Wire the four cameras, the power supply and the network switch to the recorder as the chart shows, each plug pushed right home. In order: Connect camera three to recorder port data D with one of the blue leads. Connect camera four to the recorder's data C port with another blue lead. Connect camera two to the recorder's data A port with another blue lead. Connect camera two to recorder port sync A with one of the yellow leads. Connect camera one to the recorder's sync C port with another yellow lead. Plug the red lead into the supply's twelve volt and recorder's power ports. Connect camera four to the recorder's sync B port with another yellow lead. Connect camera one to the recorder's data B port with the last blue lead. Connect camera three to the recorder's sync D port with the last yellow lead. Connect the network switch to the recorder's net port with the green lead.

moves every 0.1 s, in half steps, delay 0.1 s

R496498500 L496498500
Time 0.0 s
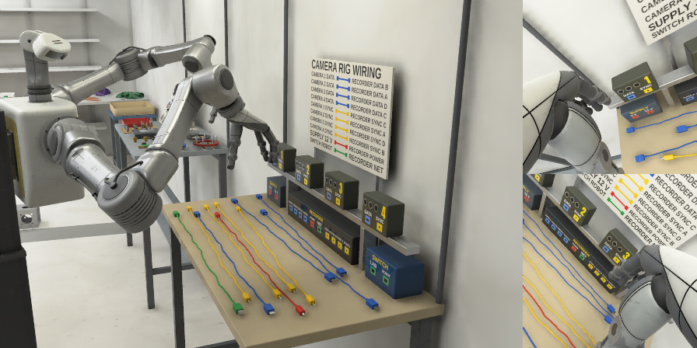C515 R492583585500600500581500559104t509490633i525612635m507613635r489613631e431587513 L470577715500600500420500441104t509510633i525388635m506387635r489387631e379533752

B500497498
B500489492
B500477485
B500466477
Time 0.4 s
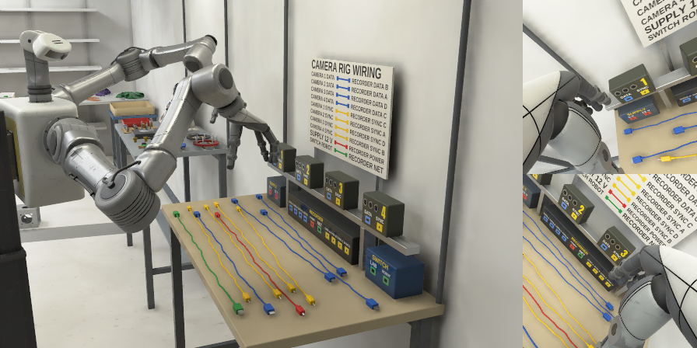C515 R493583579500600500582500557104t509490633i525612635m507613635r489613631e431587507 L474577710500600500418500442104t509510633i525388635m506387635r489387631e384533747

B499456471
R502502492 B499449466
B499444463
B499443461
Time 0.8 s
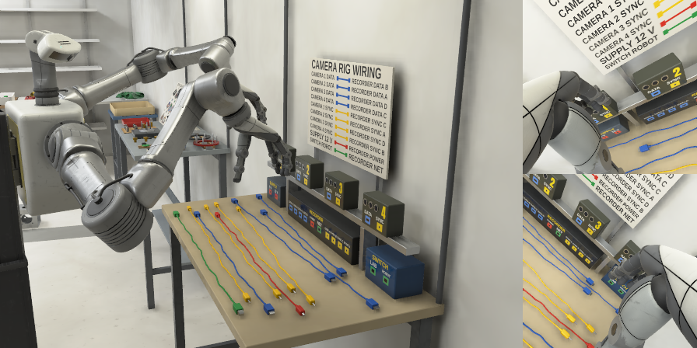C515 R499584546500600500587500549104t509490633i525612635m507613635r489613631e431587482 L493577677500600500413500450104t509510633i525388635m507387635r489387631e407533725

B499444461
B499447463
B499453468
B499460473
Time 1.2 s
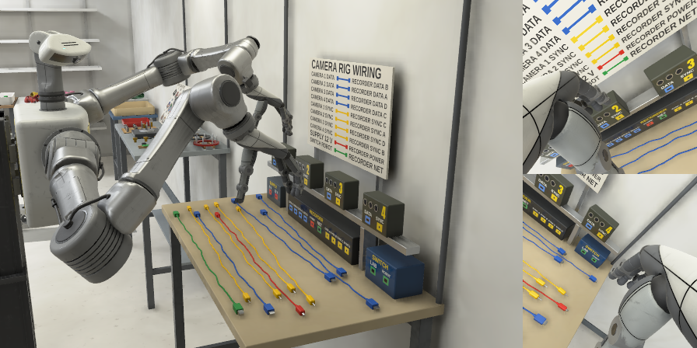C515 R502584514500600500591500541104t509490633i525612635m507613635r489613631e428587459 L508578645500600500409500459104t509510633i525388635m507387635r489387631e424533704

B500470480
B500482487
hold
hold
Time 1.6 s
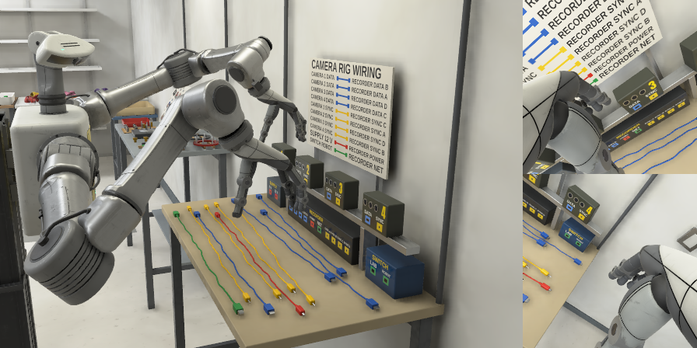C515 R502584496500600501593500536104t509490633i525612635m507613635r489613631e425586443 L515577627500600501407500464104t509510633i525388635m507387635r489387631e435533688

hold
hold
hold
hold
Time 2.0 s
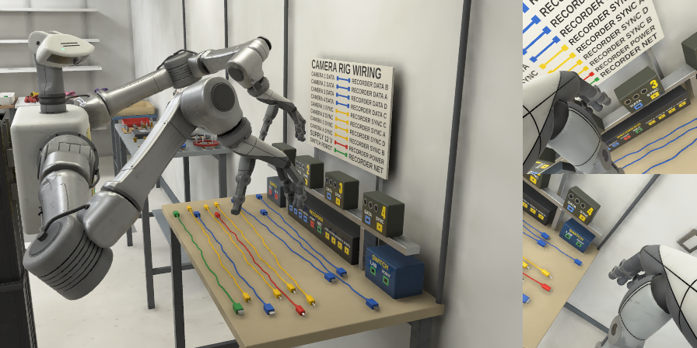C515 R501583497500600500593500536104t509490633i525612635m507613635r489613631e424586443 L514577628500600500407500464104t509510633i525388635m506387635r489387631e436533687

hold
hold
hold
hold
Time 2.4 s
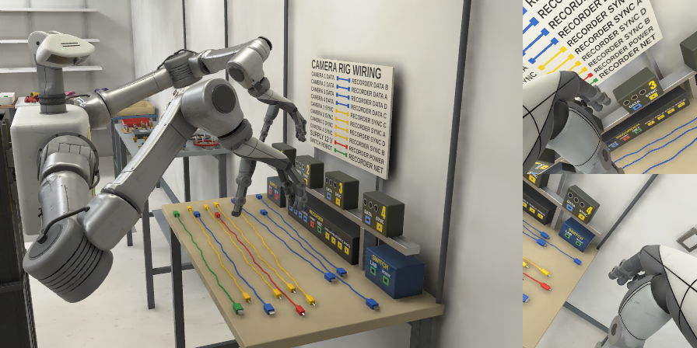C515 R502583497500600500593500536104t509490633i525612635m507613635r489613631e424587443 L514577628500600500407500464104t509510633i525388635m506387635r489387631e436533687

hold
R498494498 L498492498
R496480501e502480500 L496480501e503484497
R497462503e500462500 L497464503e503466497
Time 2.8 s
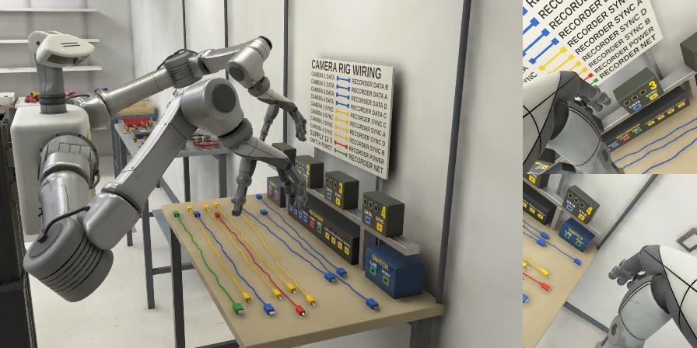C515 R502582496500600500593500536104t509490633i525612635m507613635r489613631e425585443 L515576627500600500407500464104t509510633i525388635m507387635r489387631e436532687

R495448503e502450500 L495450503e503454497
R494442501e504446501 L495442503e501452496
R496444501e504448501 L496444501e503454493
R498450500e502452500 L498452500e503458495
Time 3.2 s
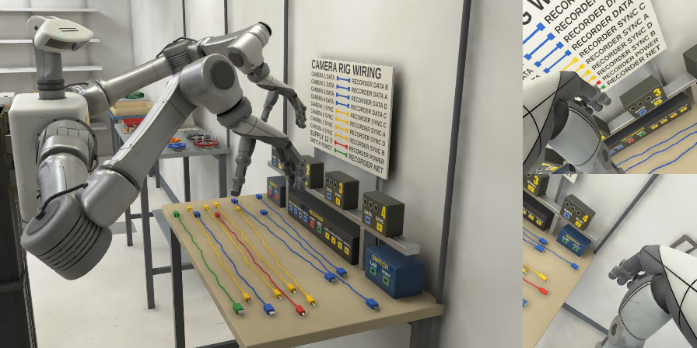C515 R501572497500600500593500536104t509490633i525612635m507613635r489613631e425577443 L514566628500600500407500464104t509510633i525388635m506387635r489387631e436524687

R498454502e502454500 L498454500e503458495
R497456503e502454500 L497456503e503460495
R496458501e500460500 L497460503e503464497
R496466501e498464500 L494468501e506466499
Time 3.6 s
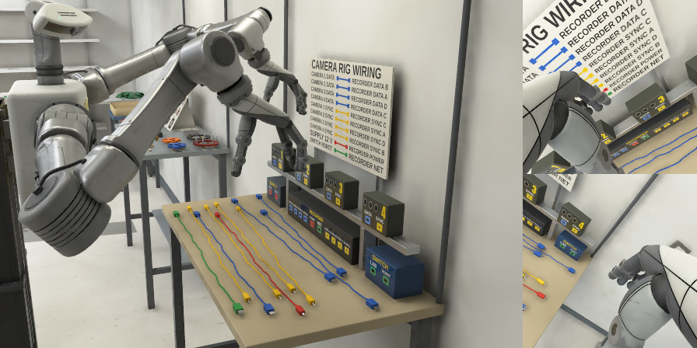C515 R502562497500600500593500536104t509490633i525612635m507613635r489613631e425566443 L514556628500600500407500464104t509510633i525388635m507387635r489387631e436513687

R496480501e498476500 L496480501e505476497
hold
hold
hold
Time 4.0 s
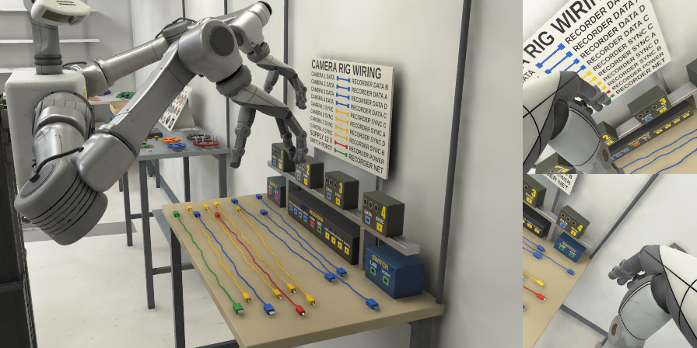C515 R501560497500600500593500536104t509490633i525612635m507613635r489613631e424563443 L514554628500600500407500464104t509510633i525388635m507387635r489387631e436510687

L496496501
hold
E512499
E539496
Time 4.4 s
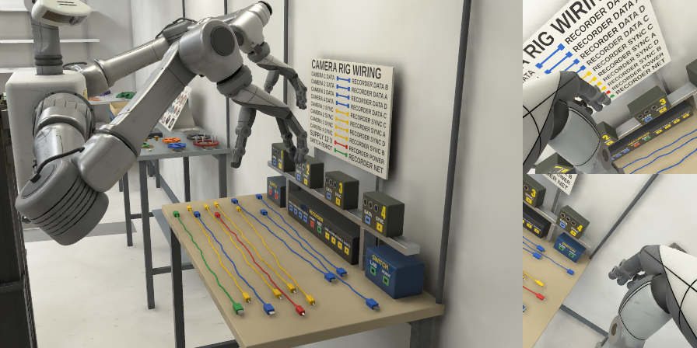C515 R502560497500600500593500536104t509490633i525612635m507613635r489613631e424563443 L514554628500600500407500464104t509510633i525388635m507387635r489387631e436510687

E572493
E599491
E608490
E596491
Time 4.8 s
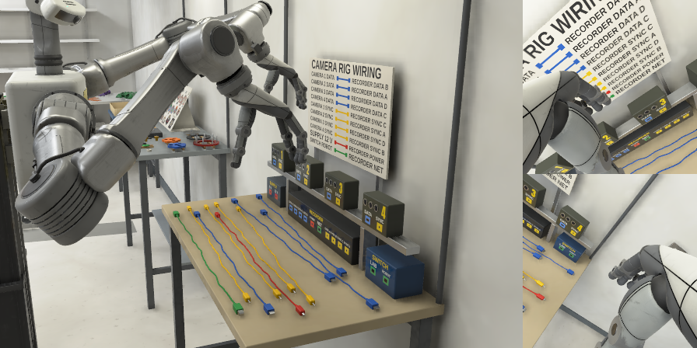C515 R502560497500600500593500536104t509490633i525612635m507613635r489613631e424563443 L514554628500600500407500464104t509510633i525388635m507387635r489387631e436510687

E566494
hold
hold
hold
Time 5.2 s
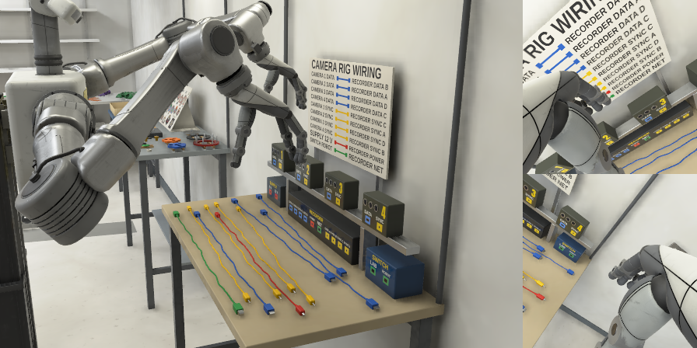C515 R502560497500600500593500536104t509490633i525612635m507613635r489613631e424563443 L514554628500600500407500464104t509510633i525388635m506387635r489387631e436510687

hold
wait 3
Li499500500m500504500
Li497500500m499525496r499517501
Li494500500m499554477r499546491
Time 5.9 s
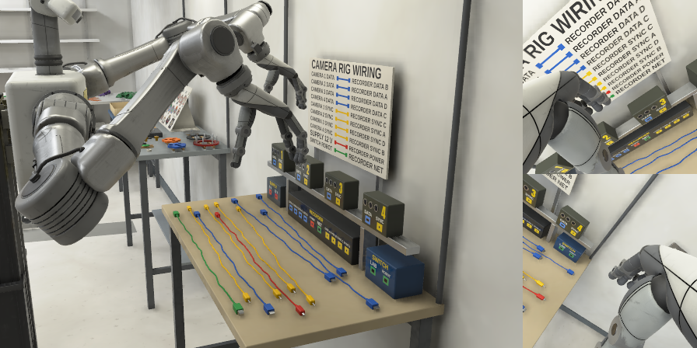C515 R502560497500600500593500536104t509490633i525612635m507613635r489613631e424563443 L514554628500600500407500464102t509510633i524387635m506396635r488391632e436510687

Li493500500m500556458r500566460
Lm501534454r501548443
Lm501512472r502520453
Lm501503490
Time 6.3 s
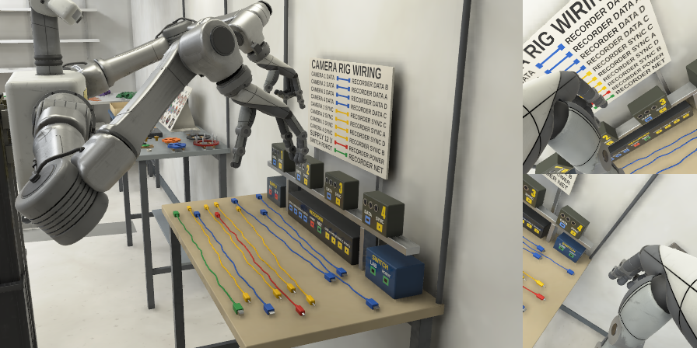C515 R502560497500600500593500536104t509490633i525612635m507613635r489613631e424563443 L514554628500600500407500464074t509510633i517389635m506451589r488457584e436510687

Lm500502494r500500494
Lr500500498
L496500499498500499500m500500497
L495504492494502500500
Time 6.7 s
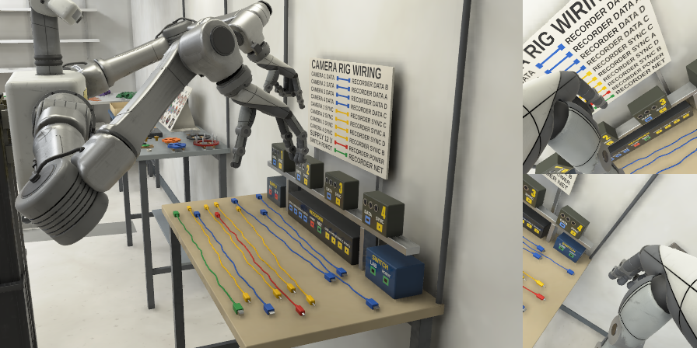C515 R502560497500600500593500536104t509490633i525612635m507613635r489613631e424563443 L514554628500600500407500464072t509510633i517389635m507453580r489456572e436510687

L493510478487506501500
L492516465478508500500e504516506
L491520451470510501500e503518508
L485520439461512502500e503528514
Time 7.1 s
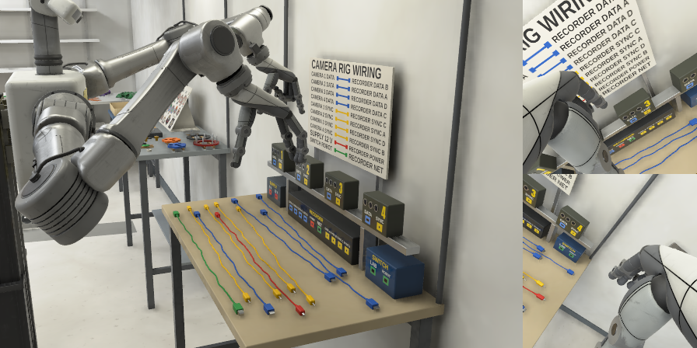C515 R502560497500600500593500536104t509490633i525612635m507613635r489613631e424563443 L514557621499599489405496468073t509510633i517389635m507453581r489456571e436512688

L479518426451512505500e504540517
L476510418440512505500e503542520
L472498412431510506500e501550524
L468482410422506508500e501556526
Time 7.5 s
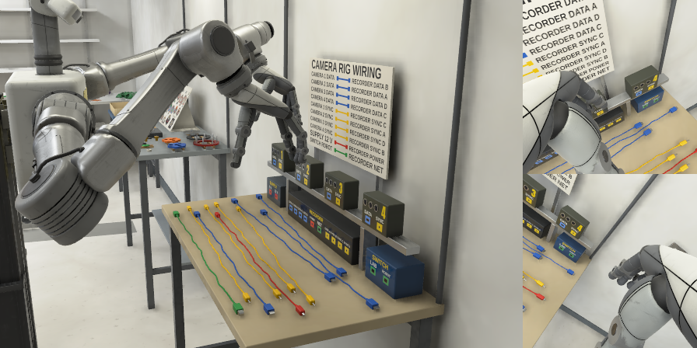C515 R502560497500600500593500536104t509490633i525612635m507613635r489613631e424563443 L510560604494589455403483480073t509510633i517389635m507453581r489456571e437518691

L469464415414502512500e497560529
L474444428407496513500e494564532
L483426449401490517500e491568533
L494412476397482522500e490576532
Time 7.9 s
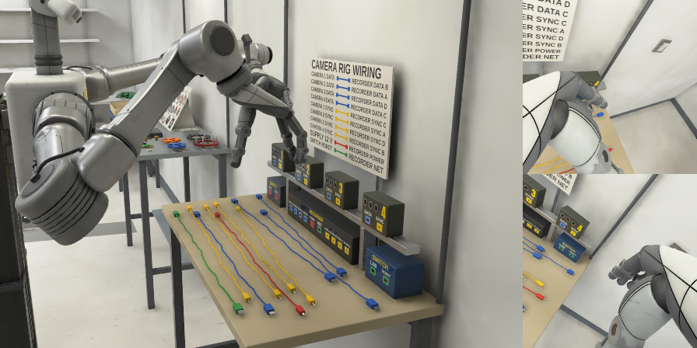C515 R502560497500600500593500536104t509490633i525612635m507613635r489613631e424563443 L505547583489538408406465497073t509510633i517389635m507453581r489456571e435531699

L512404509393474527500e488584532
L527406547385466537500e483592534
L539414592371462555500
L537438637356464577500
